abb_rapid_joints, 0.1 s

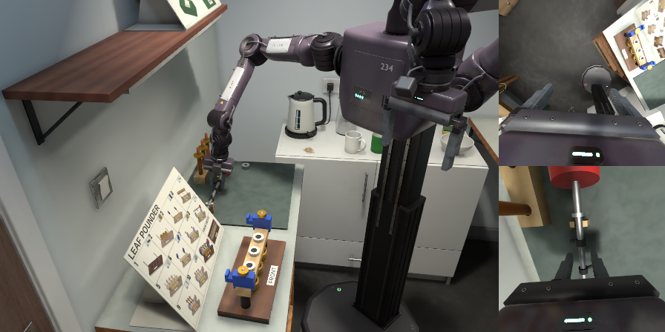R joints 70 79 -118 88 -37 -10 56, 356 -519 58, 10 -11 -99, -66 73 -15, 34. L joints -12 146 29 101 -83 55 126, 432 297 575, 0 0 -100, 0 -100 0, 110. Torso joints 946. Base. Camera 1044 599 930, -52 -68 -52, -78 63 -4
T_ROB_R: MoveAbsJ [69.6,79.4,-117.6,88.4,-37.3,-10.0,56.1], vmax, fine, tool0;
T_ROB_R: g_MoveTo 34.0;
T_ROB_L: MoveAbsJ [-11.6,146.3,29.0,101.1,-82.9,54.7,126.1], vmax, fine, tool0;
T_ROB_L: g_MoveTo 110.0;
Set_torso [945.6];
Set_base [0.0,0.0,0.0];

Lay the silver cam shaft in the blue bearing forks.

T_ROB_R: MoveAbsJ [68.5,78.5,-117.9,87.5,-36.0,-9.8,56.3], vmax, fine, tool0;
T_ROB_L: MoveAbsJ [-11.5,146.2,29.0,101.2,-82.9,54.7,126.1], vmax, fine, tool0;
